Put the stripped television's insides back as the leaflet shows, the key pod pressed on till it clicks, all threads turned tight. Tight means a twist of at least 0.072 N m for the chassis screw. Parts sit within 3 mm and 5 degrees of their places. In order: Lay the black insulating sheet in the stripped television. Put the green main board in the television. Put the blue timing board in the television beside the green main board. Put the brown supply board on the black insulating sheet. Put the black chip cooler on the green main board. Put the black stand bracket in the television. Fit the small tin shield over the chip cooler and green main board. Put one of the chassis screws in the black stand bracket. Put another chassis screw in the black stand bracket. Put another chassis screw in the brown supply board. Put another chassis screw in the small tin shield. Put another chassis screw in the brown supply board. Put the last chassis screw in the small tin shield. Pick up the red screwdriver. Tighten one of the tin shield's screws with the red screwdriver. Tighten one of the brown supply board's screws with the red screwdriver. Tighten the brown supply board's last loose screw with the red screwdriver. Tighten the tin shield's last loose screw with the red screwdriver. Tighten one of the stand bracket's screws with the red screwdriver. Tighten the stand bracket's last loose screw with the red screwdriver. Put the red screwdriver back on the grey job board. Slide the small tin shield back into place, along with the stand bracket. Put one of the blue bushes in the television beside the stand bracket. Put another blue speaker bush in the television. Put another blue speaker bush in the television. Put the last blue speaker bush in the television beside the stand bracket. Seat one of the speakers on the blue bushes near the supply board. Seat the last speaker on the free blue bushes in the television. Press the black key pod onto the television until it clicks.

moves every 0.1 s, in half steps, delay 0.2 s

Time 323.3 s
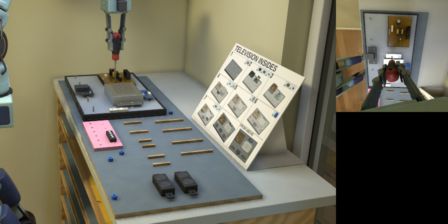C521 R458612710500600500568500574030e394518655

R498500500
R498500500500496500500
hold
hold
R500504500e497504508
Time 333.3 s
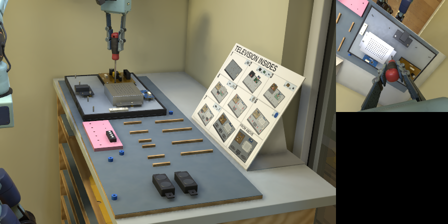C521 R457612710500600500403500525030e375536680

R498500500502396500500
R500500500502394500500
R500498498500396500500e512476475
R498498498500396500500
R498500500500394500500
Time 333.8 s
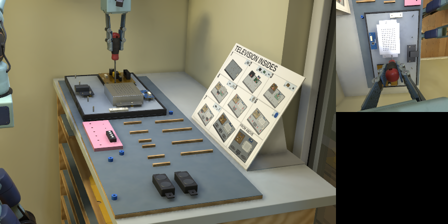C521 R457612710500600500425500434030e379529674

R502500498500394500500e516482475
R502500498500394500500
R498500500502394500500
R500498500500394500500e516484477
R500498500500392500500
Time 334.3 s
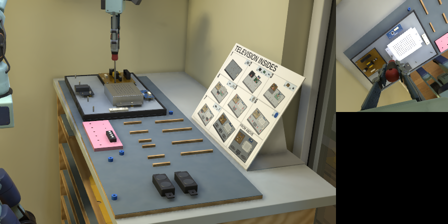C521 R457612710500600500516500401030e383523666

R500500500500394502500
R502500498500396500500e517490483
R502500500502394500500
R498500500500394500500
R500500500500396500500
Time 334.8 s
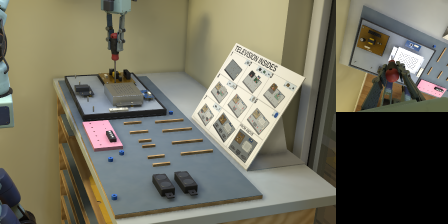C521 R457612710500600501593500462030e388520660

R502498500500396500500e513496487
R502500500500394500500
R500500502500394500500
R500500500500396500500
R500498500502402500500
